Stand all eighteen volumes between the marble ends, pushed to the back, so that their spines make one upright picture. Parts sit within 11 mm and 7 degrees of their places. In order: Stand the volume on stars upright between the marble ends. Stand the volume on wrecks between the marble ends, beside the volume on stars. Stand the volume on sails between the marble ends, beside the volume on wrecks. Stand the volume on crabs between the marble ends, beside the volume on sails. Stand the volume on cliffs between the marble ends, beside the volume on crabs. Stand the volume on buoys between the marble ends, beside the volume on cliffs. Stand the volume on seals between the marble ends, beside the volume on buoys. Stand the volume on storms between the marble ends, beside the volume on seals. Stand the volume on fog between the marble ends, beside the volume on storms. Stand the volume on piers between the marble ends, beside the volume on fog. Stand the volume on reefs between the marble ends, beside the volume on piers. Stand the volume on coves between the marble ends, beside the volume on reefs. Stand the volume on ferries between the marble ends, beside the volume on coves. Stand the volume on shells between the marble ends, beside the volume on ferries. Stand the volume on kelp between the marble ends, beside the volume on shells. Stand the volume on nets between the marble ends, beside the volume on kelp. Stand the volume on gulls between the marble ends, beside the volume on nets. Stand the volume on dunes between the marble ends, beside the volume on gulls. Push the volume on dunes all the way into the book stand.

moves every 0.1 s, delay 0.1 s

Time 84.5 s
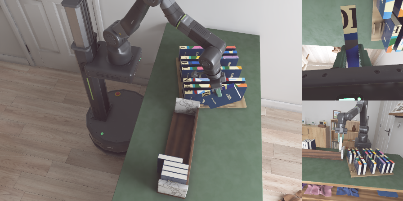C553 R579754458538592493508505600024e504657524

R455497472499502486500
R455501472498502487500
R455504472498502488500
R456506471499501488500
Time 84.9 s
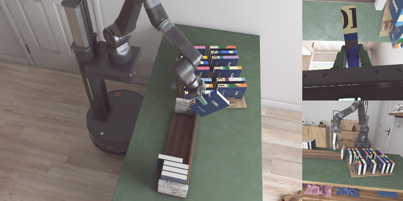C553 R560754446556582489512505599024e490652519

R456507471499501488500
R456508472498502488500
R456509472498502488500
R456508472498501488500
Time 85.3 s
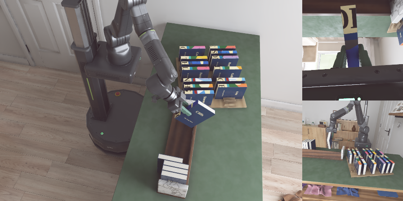C553 R541758434569571486515505599024e479653510

R455508471499501488500
R456509471499502488500
R457511471498502488500
R461515470498502487500
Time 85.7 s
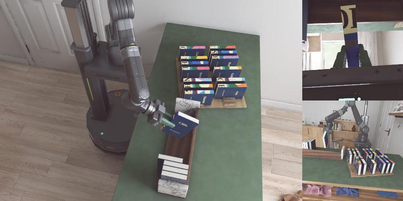C553 R523762421580557483518504598024e468658497

R465520468498502485500
R472527468498502484500
R480534469498502484500
R488537471498502484500
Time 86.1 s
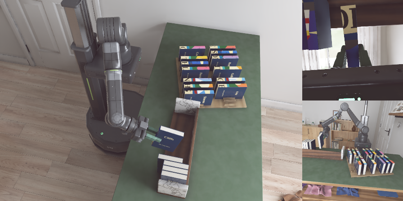C553 R509773407590538480521503598024e457673480

R492536473498502485500
R494528479499502488500
R496517488499501492500
R499506496
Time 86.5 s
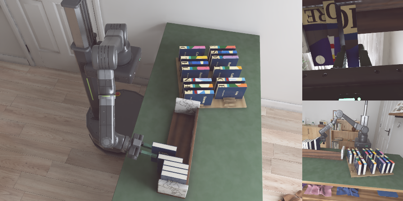C553 R505787396595520477523500597024e450695464

R500501500
hold
R500498501500500499500
hold
R501501498
R503505493500500499500
